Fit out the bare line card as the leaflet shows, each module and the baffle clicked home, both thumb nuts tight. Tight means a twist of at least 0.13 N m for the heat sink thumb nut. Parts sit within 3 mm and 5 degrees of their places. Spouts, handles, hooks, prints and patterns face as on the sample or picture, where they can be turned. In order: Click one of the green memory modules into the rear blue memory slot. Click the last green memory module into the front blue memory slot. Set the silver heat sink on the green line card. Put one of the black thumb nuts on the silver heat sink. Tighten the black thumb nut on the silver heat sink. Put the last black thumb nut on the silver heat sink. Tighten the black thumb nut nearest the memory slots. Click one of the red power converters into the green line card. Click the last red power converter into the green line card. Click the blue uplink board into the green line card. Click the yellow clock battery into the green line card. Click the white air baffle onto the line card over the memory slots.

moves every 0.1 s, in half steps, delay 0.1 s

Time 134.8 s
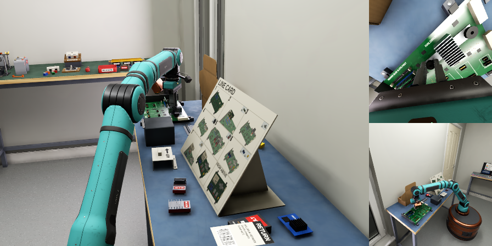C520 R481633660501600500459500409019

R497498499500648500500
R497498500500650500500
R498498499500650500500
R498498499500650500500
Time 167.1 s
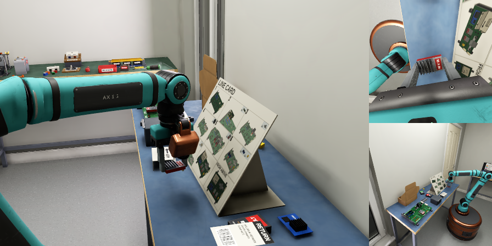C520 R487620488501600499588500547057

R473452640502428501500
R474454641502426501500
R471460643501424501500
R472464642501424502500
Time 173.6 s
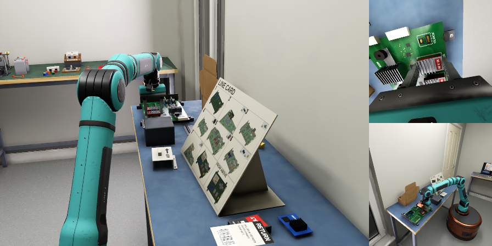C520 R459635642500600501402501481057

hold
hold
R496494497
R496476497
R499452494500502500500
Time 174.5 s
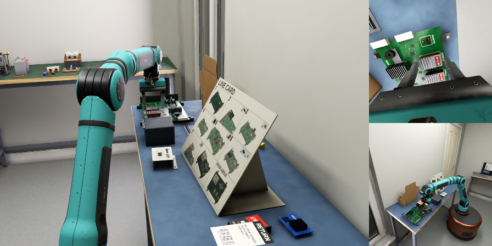C520 R460626639500600500401500484067

R531456367503550506500
R531462359504552506500
R531464357504552506500
R530466358505552506500
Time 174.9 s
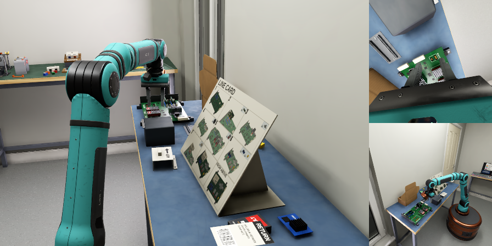C520 R465617620497600503401497510045

R532466358505552503500
R533466358505552503500
R534466358505552503500
R533468359506552504500
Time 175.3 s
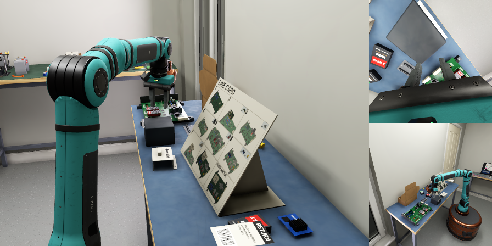C520 R470612597496600507408493538045

R534470358504552504500
R536472357505552504500
R538476359504552502500
R538478357504552502500
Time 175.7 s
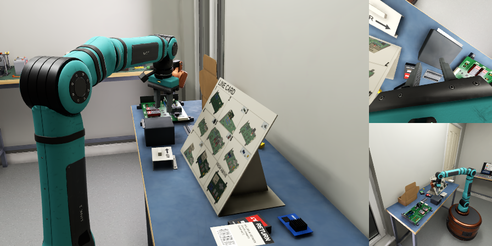C520 R476607574495599511423489563045

R540482357503550503500
R541484356503550503500
R543486358502550504500
R545488359502550504500
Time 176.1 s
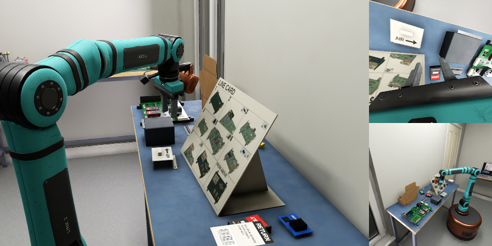C520 R483605551497599515444486582045

R545488358502550504500
R547490358503550504500
R546492357504548501500
R547492358504548501500
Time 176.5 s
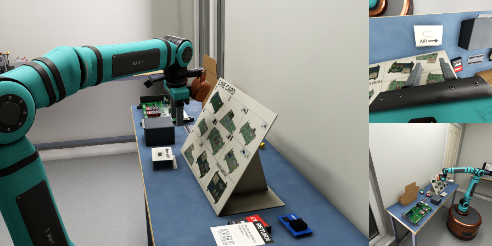C520 R491603529499598518470483594045

R547494357503548503500
R547492358504550503500
R549494358504550502500
R548492359502550502500
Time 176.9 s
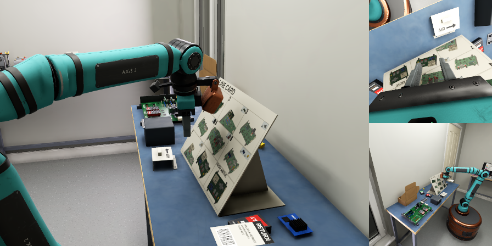C520 R498602506502598520497480598045

R548492358502548502500
R548492360502548500500
R549492359504550499500
R550494359504550499500
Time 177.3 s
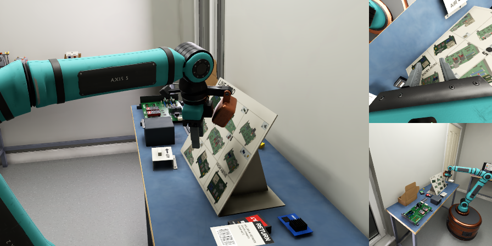C520 R506601483506597522524477594045

R557498361504550501500
R565504364503548503500
R576514372503546505500
R588524382502544508500
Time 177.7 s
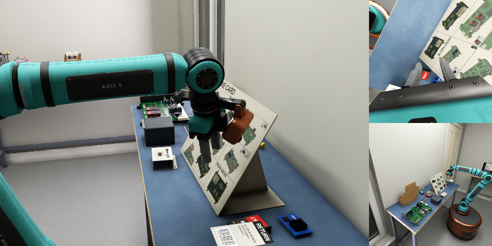C520 R515601461512597523550474583045

R601538400504542509500
R610550417504538512500
R618560436505532514500
R623566452506528517500
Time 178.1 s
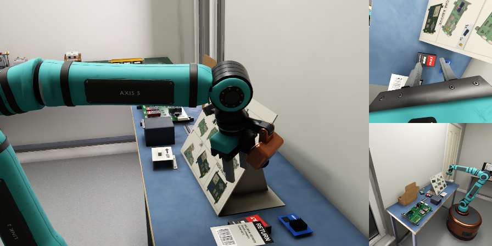C520 R530606444512597523569475568045

R625570464504526517500
R621574475502528517500
R610576492488534516500
R596576508474540516500
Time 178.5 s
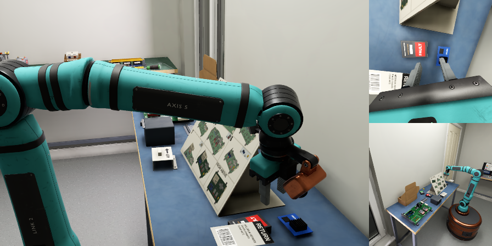C520 R552619436505597524583482554045

R568564523464542513500
R539546528460536510500
R516524523471524506500
R503510514
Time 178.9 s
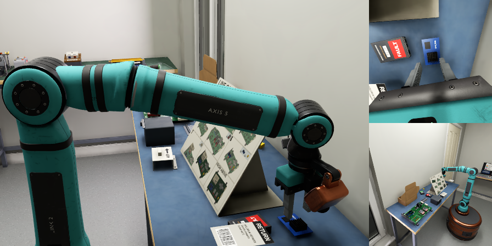C520 R563629439501600507592496538045

hold
R497498501498502499500
R498498499
hold
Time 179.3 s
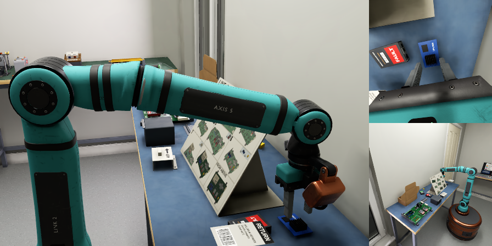C520 R564631441500600500594500533045

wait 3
R497498501
hold
hold
R498516499500502500500
R498532499500506500500
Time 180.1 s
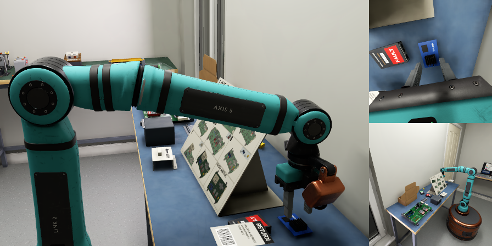C520 R564631441500600500595500533045

R498542499
R498542499
R498530499500502500500
R498518499
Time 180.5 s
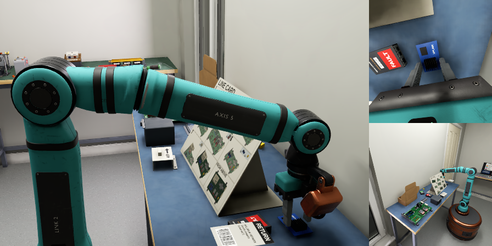C520 R564637441500600500595500530045

hold
hold
R497498501500500500460
R497498501500500500460
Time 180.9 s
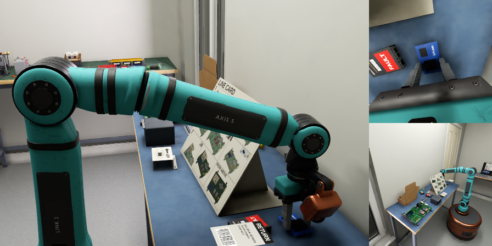C520 R564639441500600500595500530045

R498498499500500500461
hold
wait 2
R497476497500498500500
R492454491500492500500
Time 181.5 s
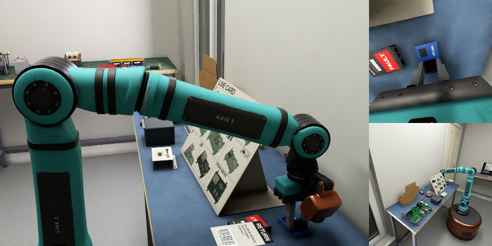C520 R564639441500600500595500530029

R481424473500476500500
R467406454500456500500
R451396436500436500500
R434398430500422500500
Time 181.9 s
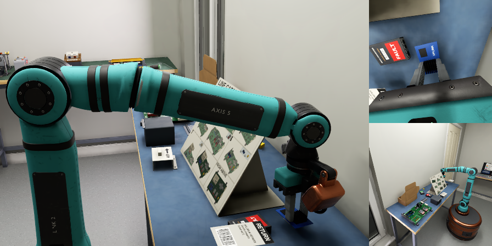C520 R562630437500600500592500540029

R419408440500412500500
R407418454500406500500
R397430474500404500500
R389442492500404500500
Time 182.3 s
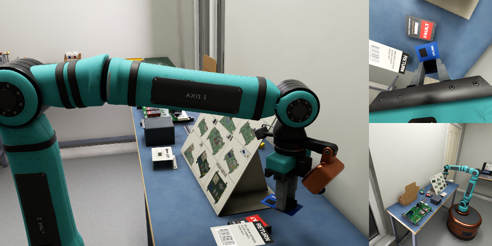C520 R550614427500600500564500577029

R382452511500404500500
R376462526500404500500
R379468541500404500500
R385474557500404500500
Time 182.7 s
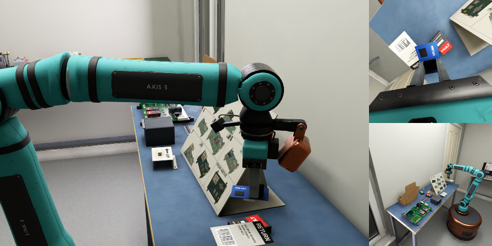C520 R532606427500600500516500599029

R400478574500404502500
R415482591500404502500
R436486607501410502500
R456488614502418501500
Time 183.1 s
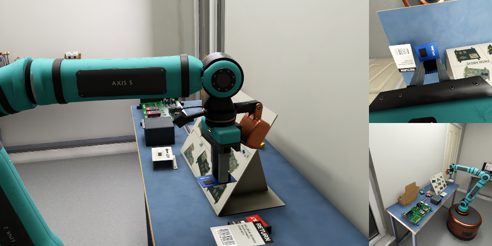C520 R515602438500600499462501593029

R474492603502434501500
R488496581502452501500
R496498550
R500498525501488501500
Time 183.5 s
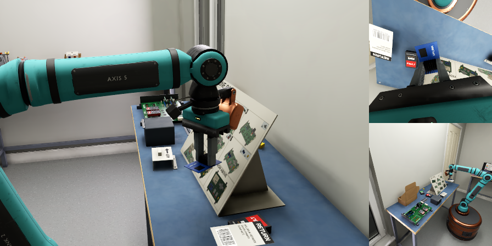C520 R509601454500600499429501570029

hold
hold
hold
hold
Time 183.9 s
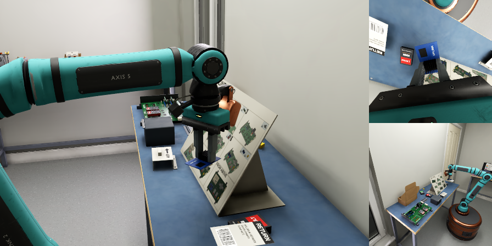C520 R509601457499600500425500566029

B499503500
B498507500
B496512500
B494518500
B493523500
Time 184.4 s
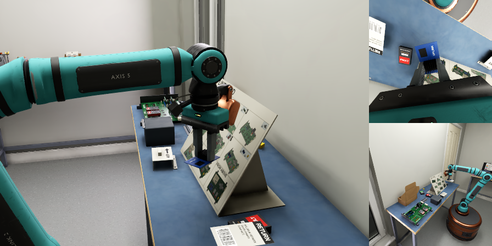C520 R509601460499600500425500566029

B491528500
B490533500
B488538500
B487542500
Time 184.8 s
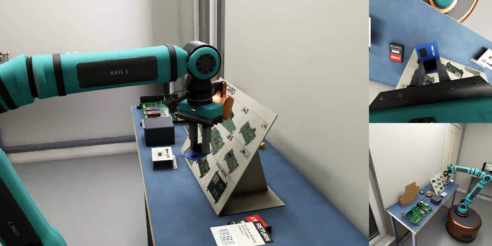C520 R506601471499600500425500566029

B485546500
B484550501
B483554501
B482558500
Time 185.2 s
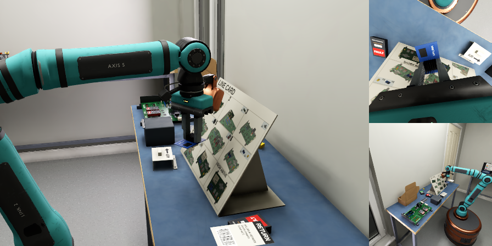C520 R501601490499600500425500566029

B481562500
B480564500
B479566501
B478569500
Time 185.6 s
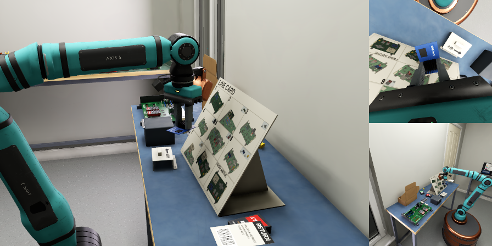C520 R494601516499600500425500566029

B478571500
B477572500
B477573501
B476574501
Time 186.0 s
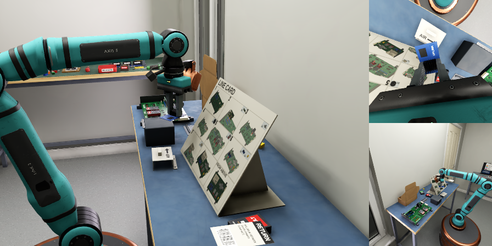C520 R487601546499600500425500566029

B477575500
B477575500
B477574500
B477573501
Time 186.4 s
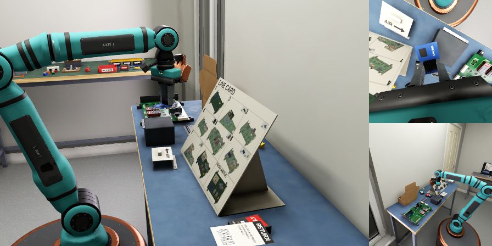C520 R478601578499600500425500566029

B477572501
B477571500
B478569500
B479567500
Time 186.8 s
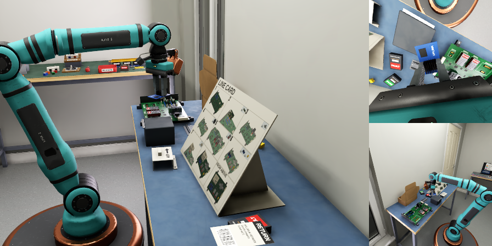C520 R470601608499600500425500566029

B480564501
B481561500
B482558500
B483555500
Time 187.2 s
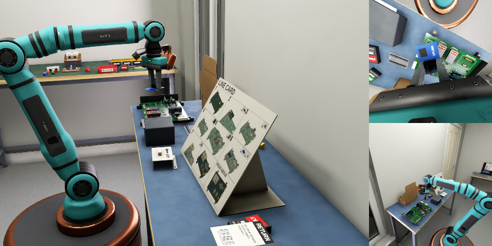C520 R463601636499600499425500566029

B484551501
B485547501
B486543500
B488538500
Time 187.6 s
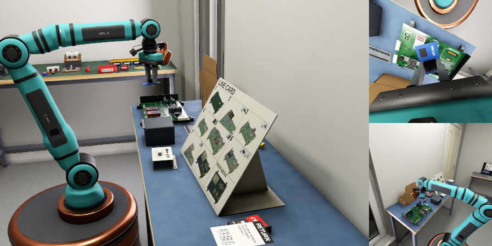C520 R457601658499600499425500566029

B490533500
R499498498 B491528500
B492523500
B494518500
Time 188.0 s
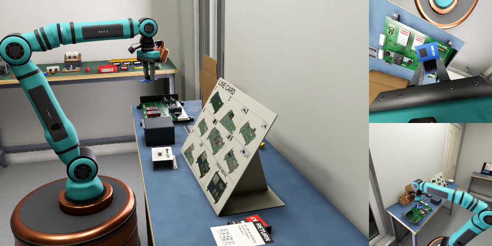C520 R453601672499600499425500566029

B496513500
B498508500
hold
hold
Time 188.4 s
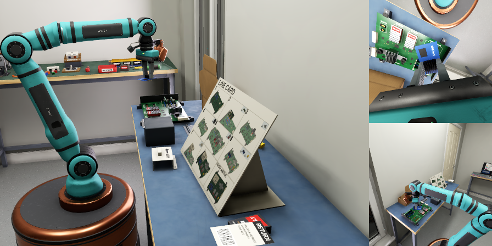C520 R452601678499600499425500566029

hold
hold
hold
R497506503500488500500
R498516504500474500500
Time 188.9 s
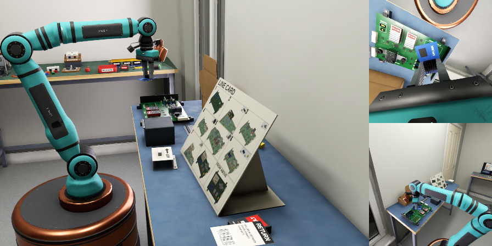C520 R452601678499600500425500566029

R497528508500452500500
R497538510500436500500
R496546512502424499500
R496554514502418499500
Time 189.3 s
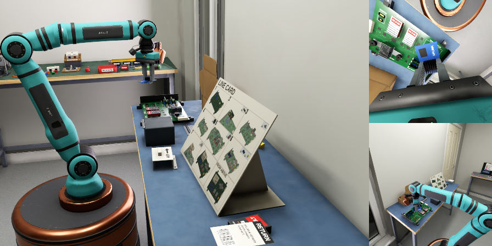C520 R452605679499600499412500548029

R497562514502416499500
R496574514500418500500
R498584511500432500500
R496590508500450500500
